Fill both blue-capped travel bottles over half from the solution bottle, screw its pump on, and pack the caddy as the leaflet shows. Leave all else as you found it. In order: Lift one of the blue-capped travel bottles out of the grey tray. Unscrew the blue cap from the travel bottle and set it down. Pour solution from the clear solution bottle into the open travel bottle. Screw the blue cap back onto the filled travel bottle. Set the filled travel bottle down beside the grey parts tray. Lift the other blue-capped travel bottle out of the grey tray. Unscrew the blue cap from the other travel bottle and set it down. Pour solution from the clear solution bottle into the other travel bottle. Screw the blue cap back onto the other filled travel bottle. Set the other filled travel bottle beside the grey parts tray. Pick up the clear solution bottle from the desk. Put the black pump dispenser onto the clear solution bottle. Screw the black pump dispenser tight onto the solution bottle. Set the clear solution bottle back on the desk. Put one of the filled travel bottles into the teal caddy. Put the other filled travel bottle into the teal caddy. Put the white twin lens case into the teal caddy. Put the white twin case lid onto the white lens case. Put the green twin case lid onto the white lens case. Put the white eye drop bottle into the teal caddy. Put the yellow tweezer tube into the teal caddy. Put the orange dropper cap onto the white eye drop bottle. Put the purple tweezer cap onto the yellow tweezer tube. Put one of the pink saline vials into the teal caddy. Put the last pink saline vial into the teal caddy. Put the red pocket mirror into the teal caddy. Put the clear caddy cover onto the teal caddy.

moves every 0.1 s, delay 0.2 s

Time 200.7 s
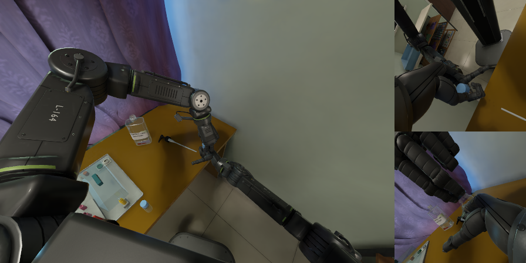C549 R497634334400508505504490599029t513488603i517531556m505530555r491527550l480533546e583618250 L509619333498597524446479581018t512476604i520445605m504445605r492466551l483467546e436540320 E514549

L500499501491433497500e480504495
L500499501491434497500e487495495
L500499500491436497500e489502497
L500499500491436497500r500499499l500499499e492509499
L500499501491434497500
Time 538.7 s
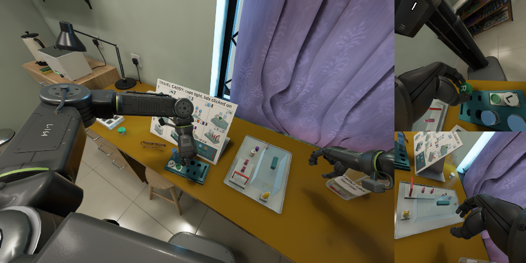C549 R596603299500600499476501597031t512518604i520561605m506561605r492534555l482532550e629555207 L486623320500600501488499599022t514478604i521442606m505444605r491464547l482465542e422555317 E514549

Le509498503
hold
hold
L499500499
hold
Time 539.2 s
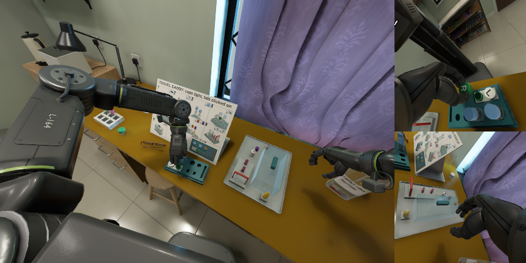C549 R596603299500600499476501597031t512518604i520561605m506561605r492534555l482532550e629555207 L479628323499600500505500600022t514478604i521442606m505444605r491464547l482465542e426548319 E514549

hold
L500500500
hold
hold
hold
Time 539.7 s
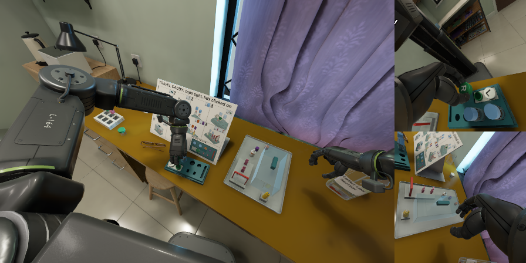C549 R596604299500600499476501597031t512518604i520561605m506561605r492534555l482532550e629555207 L479628324499600500505500600022t514478604i521442606m505444605r491464547l482465542e427548319 E514549

L499500499
hold
Lt501481494i498512496m500508497
hold
L500506500
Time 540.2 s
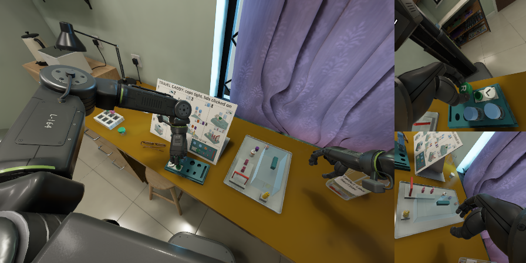C549 R596604299500600499476501597031t512518604i520561605m506561605r492534555l482532550e629555207 L479628324499600500505500600022t514478604i521442606m505444605r491464547l482465542e427549319 E514549

L500515500499500500500
L500523500
L500527499e509515503
L500527499500500500500e510513503
L500525499
